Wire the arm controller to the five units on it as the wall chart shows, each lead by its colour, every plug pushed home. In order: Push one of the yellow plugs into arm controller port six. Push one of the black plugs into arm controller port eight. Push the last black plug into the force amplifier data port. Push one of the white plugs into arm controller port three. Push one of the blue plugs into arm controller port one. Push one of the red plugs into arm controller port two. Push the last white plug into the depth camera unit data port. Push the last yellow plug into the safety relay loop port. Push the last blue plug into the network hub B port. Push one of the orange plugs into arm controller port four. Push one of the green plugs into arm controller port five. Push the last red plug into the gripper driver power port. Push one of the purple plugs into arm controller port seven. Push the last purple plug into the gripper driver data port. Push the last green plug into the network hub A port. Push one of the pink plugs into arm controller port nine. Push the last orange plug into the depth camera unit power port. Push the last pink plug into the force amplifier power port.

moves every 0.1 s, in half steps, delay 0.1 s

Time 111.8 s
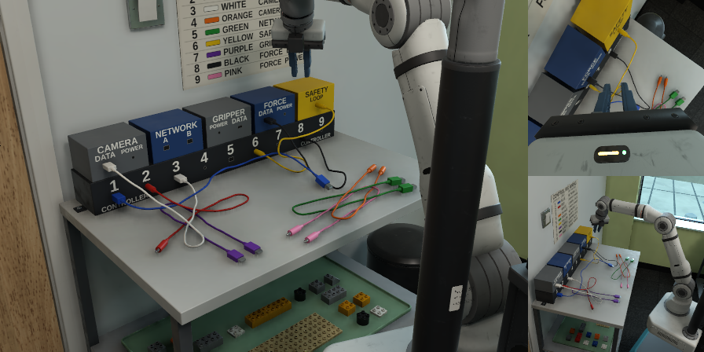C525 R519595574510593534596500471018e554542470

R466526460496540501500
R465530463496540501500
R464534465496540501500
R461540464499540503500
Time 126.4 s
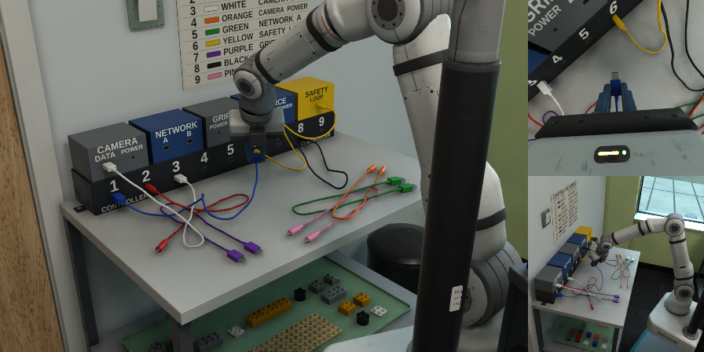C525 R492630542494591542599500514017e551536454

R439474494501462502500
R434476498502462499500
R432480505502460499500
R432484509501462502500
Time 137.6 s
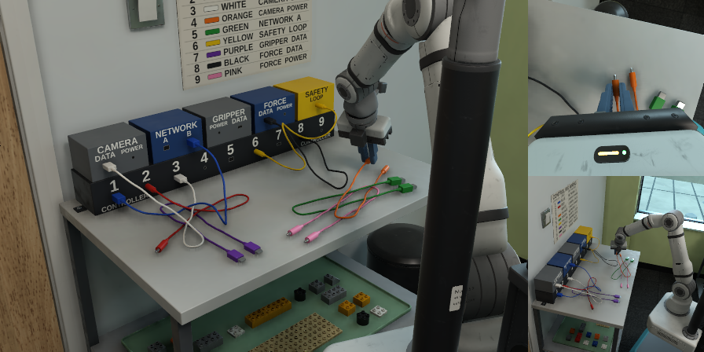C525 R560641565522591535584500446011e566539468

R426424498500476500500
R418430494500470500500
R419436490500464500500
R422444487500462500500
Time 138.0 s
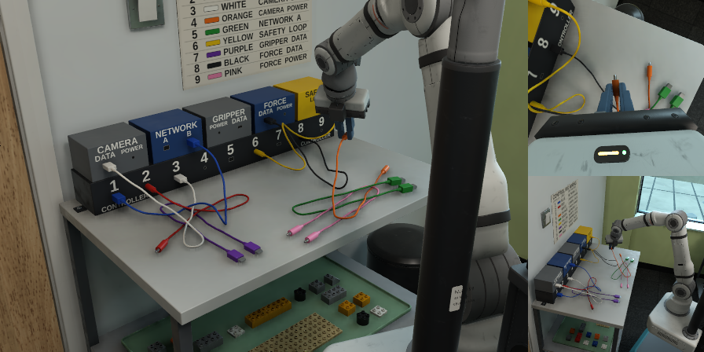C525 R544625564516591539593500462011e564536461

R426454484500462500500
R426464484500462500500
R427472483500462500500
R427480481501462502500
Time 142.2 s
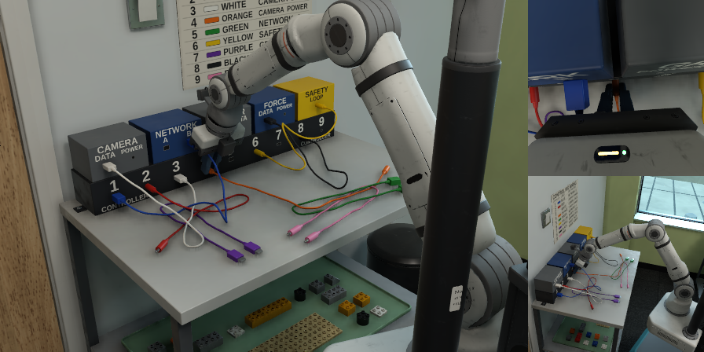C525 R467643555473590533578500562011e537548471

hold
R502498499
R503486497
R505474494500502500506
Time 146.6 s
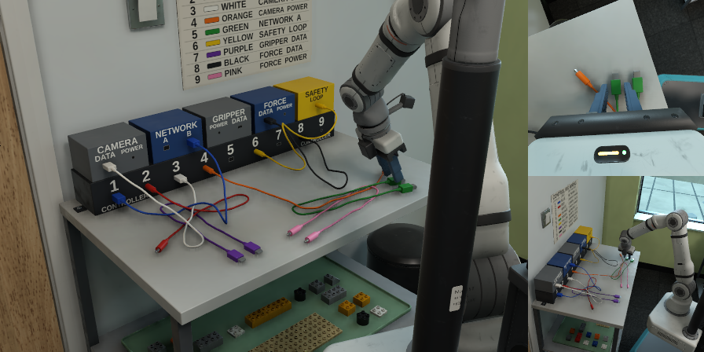C525 R572646546538591517541500409028e567536462

R500516500
R500510500
hold
hold
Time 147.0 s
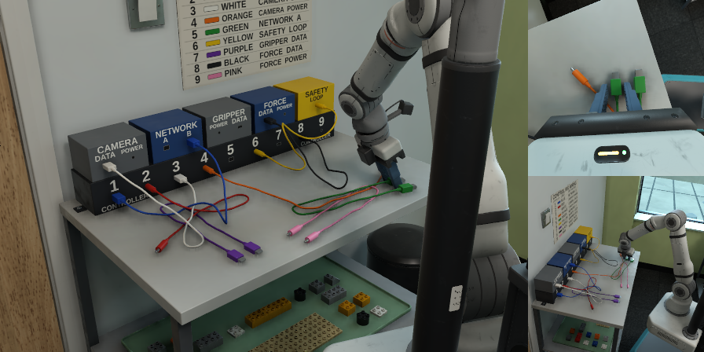C525 R572648546538591517541500409028e566537464

R502502499500500500472
hold
hold
hold
R499502503
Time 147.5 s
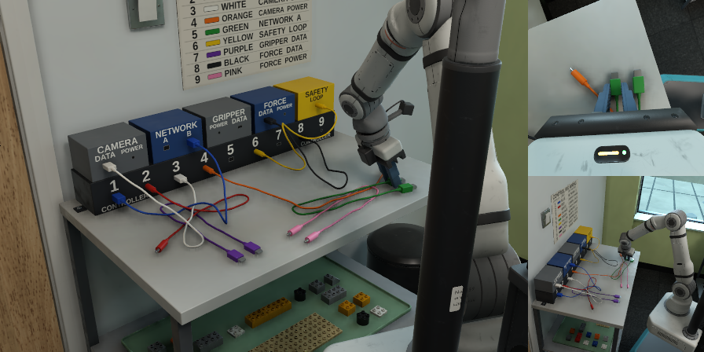C525 R572648546538591517541500409017e566537464

hold
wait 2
R500488500
R496470501
R480446504500494500500
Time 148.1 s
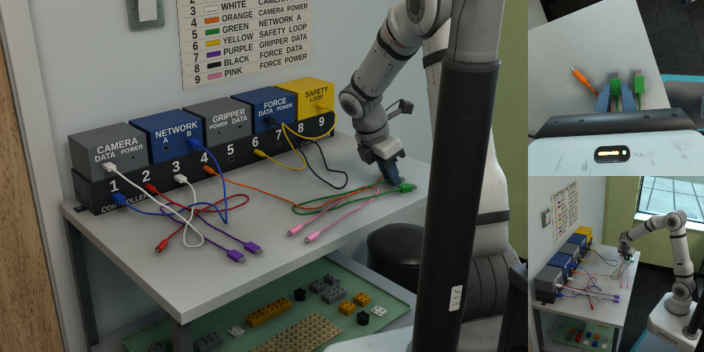C525 R571646546538591518541500409017e567536463

R459430511500488500500
R442424516499478498500
R434430517499468498500
R435440514502462499500
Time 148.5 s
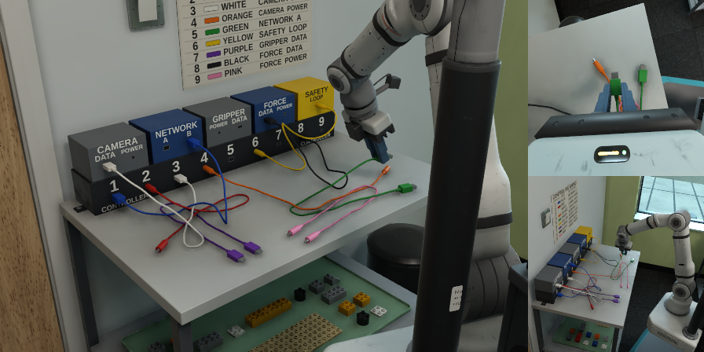C525 R561631549536590523555500416017e565534456

R442448510502462499500
R446454507502462499500
R447460506500460500500
R451466505500460500500
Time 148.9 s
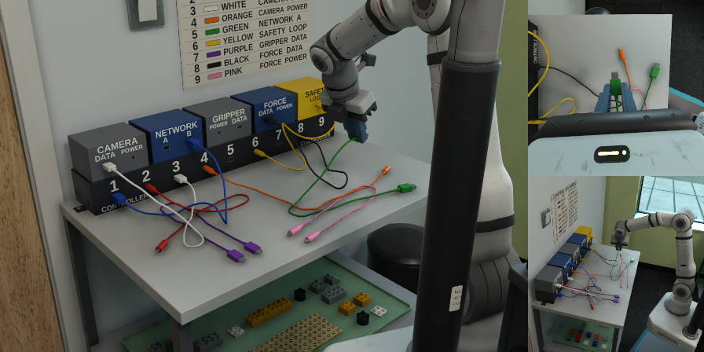C525 R549621551528590533576500435017e565533451

R451470505502460499500
R451474503502462499500
R451474503502462499500
R451478505502462499500
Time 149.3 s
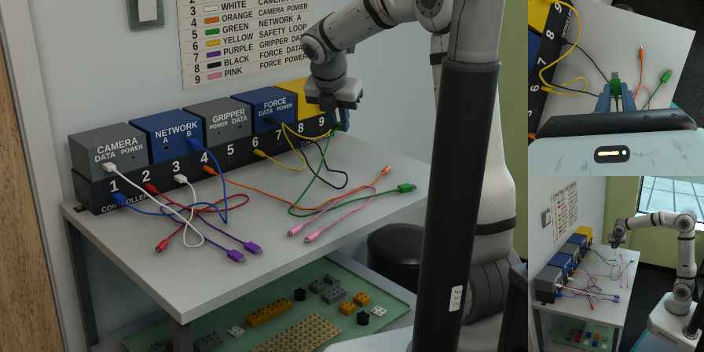C525 R540616551520590540590500455017e565532448

R451484505502460499500
R449488506502460499500
R447490506500462500500
R447492506501462502500
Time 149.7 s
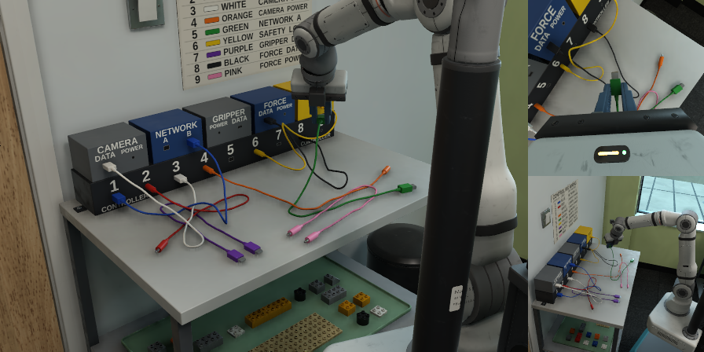C525 R528612553507589545599500486017e565532447

R446496507503460501500
R446500507503460501500
R444504507502462499500
R444508507502462499500
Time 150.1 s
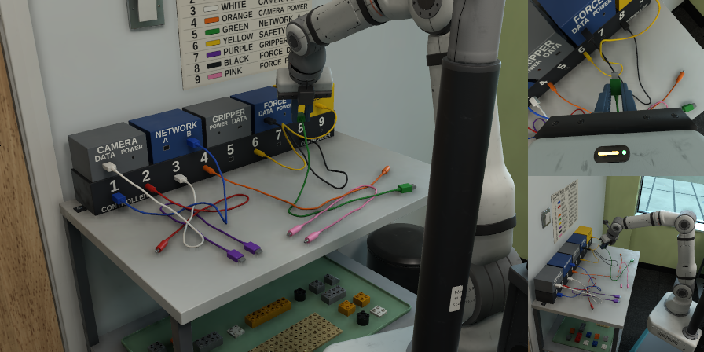C525 R518612554495588547599500511017e564532448

R443512506503460501500
R439522507501460502500
R437532507501462502500
R433546507501462502500
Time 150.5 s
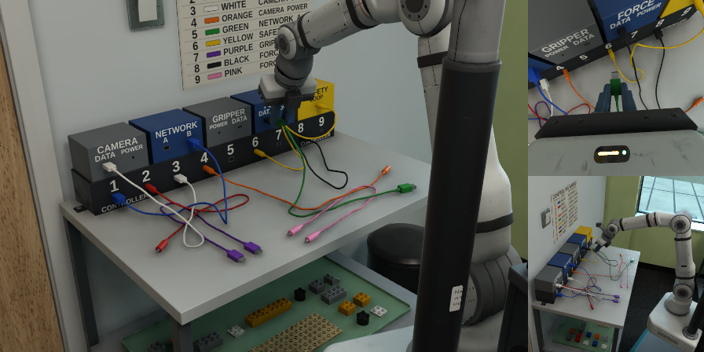C525 R505616555481588544593500538017e561533452

R433558509503462501500
R435574514503468501500
R441584519501478502500
R452580521500488500500
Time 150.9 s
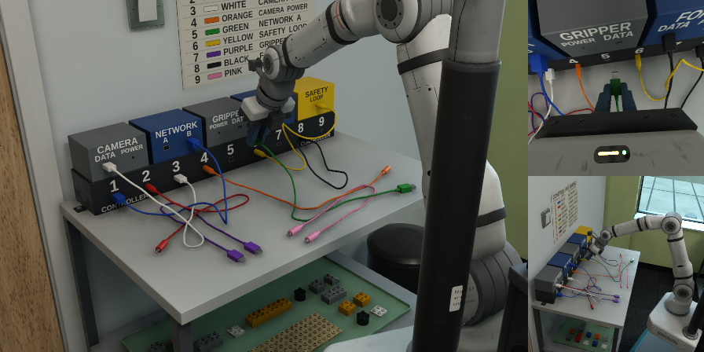C525 R492629558471587539581500559017e554538461

R467566521500496500500
R480546515
R490530507
R495512504
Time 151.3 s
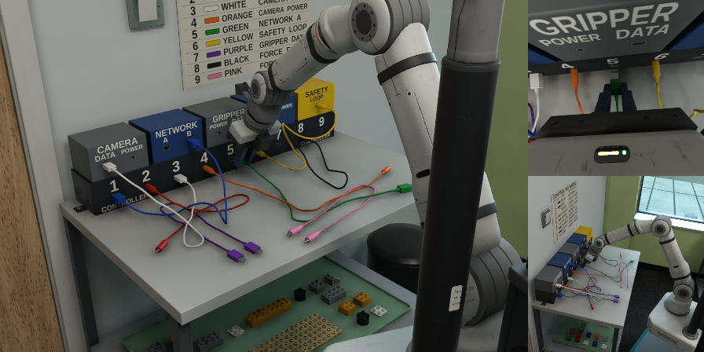C525 R485642562469587538579500562017e547544471

hold
hold
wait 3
R499500503
R496500508497500499500
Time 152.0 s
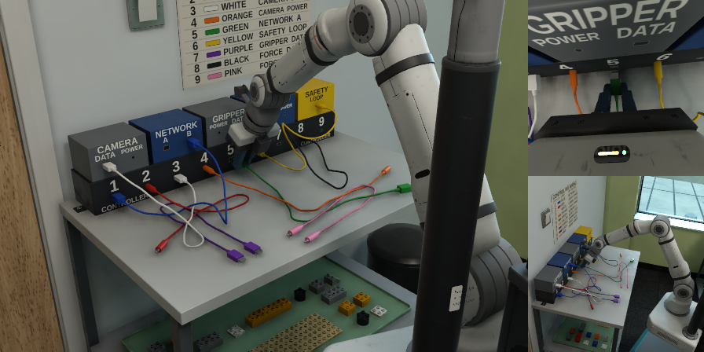C525 R485643562469587538579500562017e547544471

R495500510
R493500511
R494500508
R492500509
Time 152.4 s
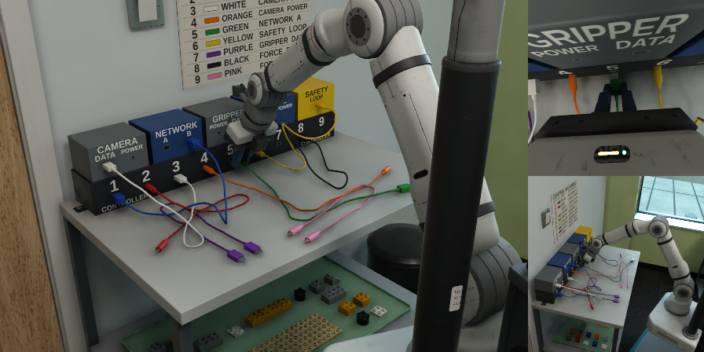C525 R484643564470588537579501562017e545546473

R492498509
R493500511
R493500511
R491500511
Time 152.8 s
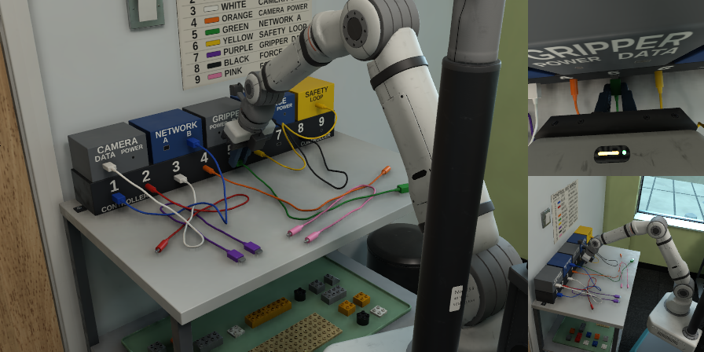C525 R483643565470588537579501562017e545547474

R490500514
R490500514
R492500513
hold
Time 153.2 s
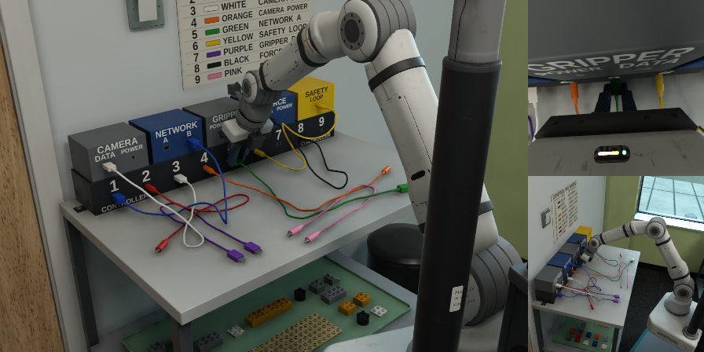C525 R482643566470588536579501562017e544548475

hold
R497500505
R500500500500500500514
R500500500500500500511
hold
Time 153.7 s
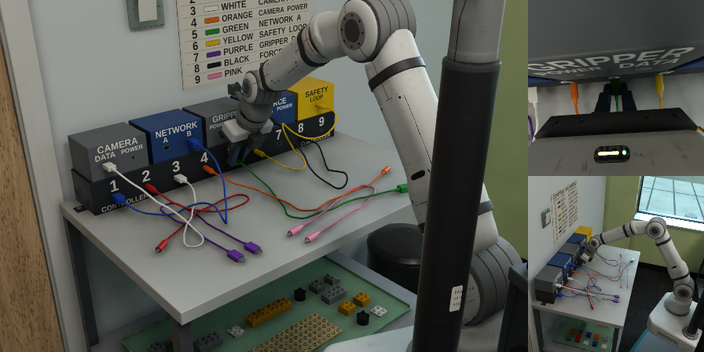C525 R482643566470588536578501562017e544548475

hold
hold
hold
R499496498
R503486497
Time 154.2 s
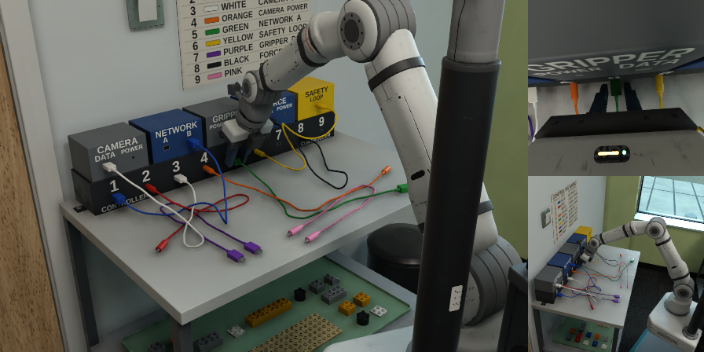C525 R482643566470588536578501562028e544548475

R506470492500500500494
R508448481500496500500
R507432464500488500500
R508428445500476500500
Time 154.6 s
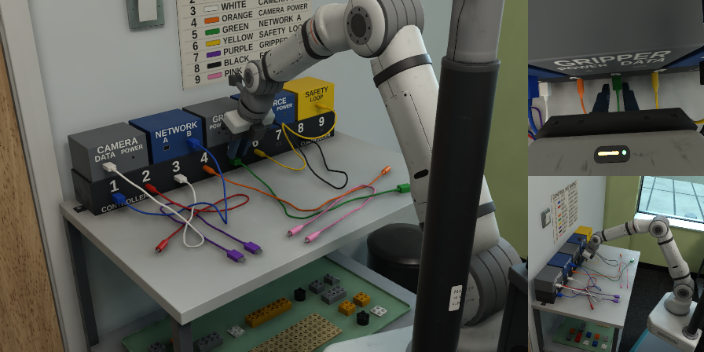C525 R483635564469588536577501564022e546545472

R503438432499468498500
R500452427497462499500
R495466426497460499500
R493476431499460498500
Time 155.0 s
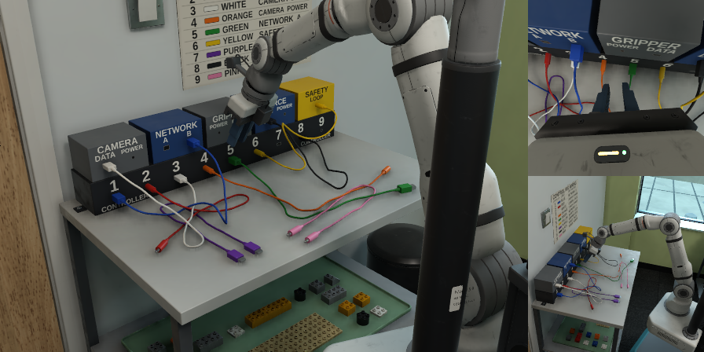C525 R483622548462589526557501582022e554537459

R489484434499460498500
R490490436498460501500
R489492438498460501500
R487494439499462498500
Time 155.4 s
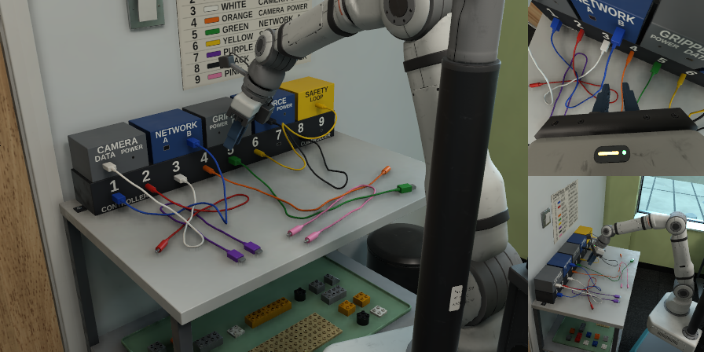C525 R481620536456589516535500594022e556535455

R483496440499462498500
R484500442499460498500
R482502445498460501500
R480504445500460500500
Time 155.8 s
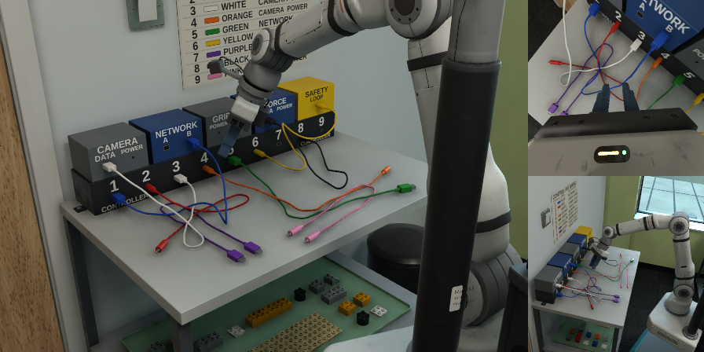C525 R477619522455589501504500600022e556534451

R480504445500460500500
R479506448499460498500
R477508448499460498500
R478510450499462498500
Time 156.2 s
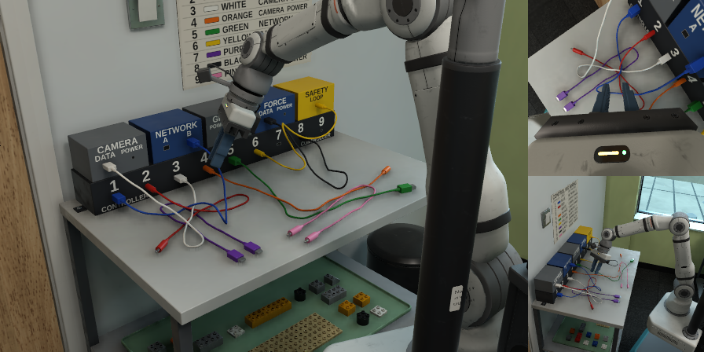C525 R473620513456589490478500598022e555534451

R478510450500462500500
R477512453500460500500
R475514453500460500500
R473516456500460500500
